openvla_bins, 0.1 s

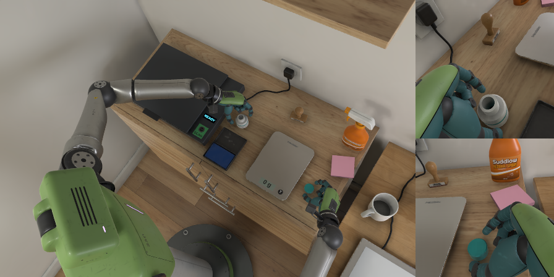R 360 176 1313, -34 -17 93, 70 -70 13, 29, tips 15 16 124, 15 77 125, 6 44 74, -10 40 66, -21 39 60. L 127 -80 1452, 29 64 71, -93 37 5, 41, tips 15 -8 125, 15 -85 125, 6 -44 74, -10 -40 66, -22 -39 60. Camera 1350, -20 -37 -91

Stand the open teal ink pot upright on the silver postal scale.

127 127 130 128 128 128 78 128 128 128 128 128 128 128 128 128 128 128 128 128 128 128 129 129 129 128 128 128 109 128 128 128 128 128 128 128 128 128 128 128 128 128 128 128
